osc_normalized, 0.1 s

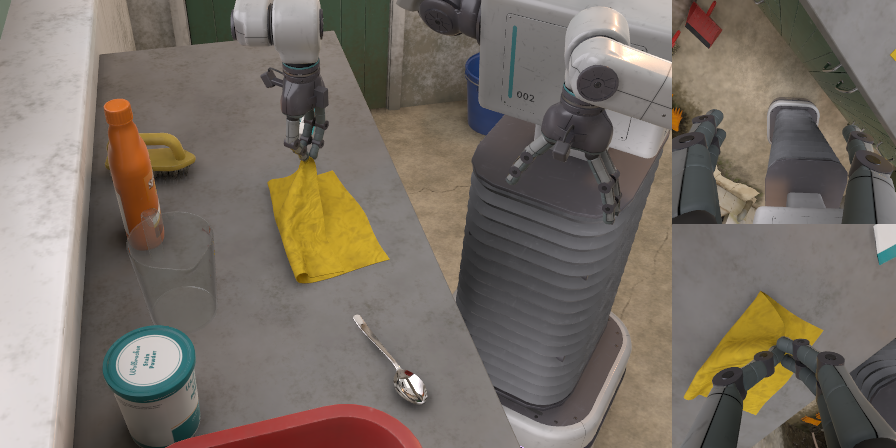R 464 -330 92, -3 0 -100, -100 -1 3, 0, tips 0 -8 146, 12 0 147, -12 3 148. L 436 105 163, 0 0 -100, 0 -100 0, 126, tips 0 75 145, 12 -74 147, -12 -74 147. Camera 1332 312 843, -63 -42 -65, -55 83 -1

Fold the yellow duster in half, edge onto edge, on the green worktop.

[-0.041, 0.003, -0.035, 0.001, -0.003, 0.069, 1.00, 0.000, 0.000, 0.000, 0.000, 0.000, 0.000, 0.000, 0.000, 0.000, 0.000, 0.000, 0.000, 0.000, 0.000, 0.000, -1.00, 0.000, 0.000, 0.000, 0.000, 0.000, 0.000, 0.000, 0.000, 0.000]
